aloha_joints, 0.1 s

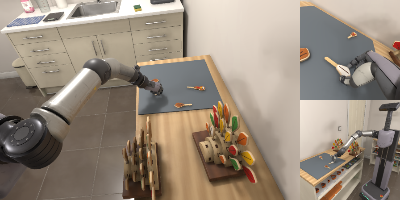R joints 100 10 5 53 112 42 -44, 655 -318 18, 34 1 -94, 2 -100 0, 15, tips 13 19 104, 13 58 105, 6 37 56, -9 35 50. Torso joints 824. Base. Camera -141 -539 712, 71 24 -67, 22 -97 -11
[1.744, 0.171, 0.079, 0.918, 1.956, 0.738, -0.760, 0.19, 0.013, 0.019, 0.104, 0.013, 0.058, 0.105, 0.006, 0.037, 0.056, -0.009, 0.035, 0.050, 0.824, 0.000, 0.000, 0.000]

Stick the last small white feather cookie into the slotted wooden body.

[1.758, 0.173, 0.079, 0.929, 1.956, 0.740, -0.762, 0.00, 0.013, 0.025, 0.103, 0.013, 0.053, 0.104, 0.005, 0.037, 0.056, -0.009, 0.035, 0.050, 0.824, 0.000, 0.000, 0.000]
